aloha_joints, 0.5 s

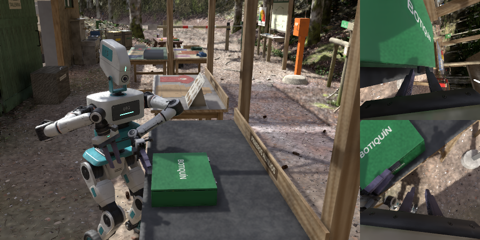R joints 93 66 -72 102 -81 95 -145, 471 -307 167, 17 20 -97, 8 -98 -19, 34. L joints 96 -3 -116 109 -162 82 23, 503 -128 87, 87 -31 -38, 35 -17 92, 38. Torso joints 273. Base. Camera 1734 -1109 903, -67 66 -33, 70 71 1
[1.677, -0.049, -2.021, 1.910, -2.822, 1.429, 0.399, 0.29, 1.630, 1.146, -1.260, 1.786, -1.411, 1.665, -2.534, 0.27, 0.273, 0.000, 0.000, 0.000]

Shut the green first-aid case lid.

[1.688, -0.089, -1.971, 1.955, -2.759, 1.504, 0.390, 0.66, 1.628, 1.146, -1.260, 1.788, -1.412, 1.663, -2.533, 1.00, 0.273, 0.000, 0.000, 0.000]
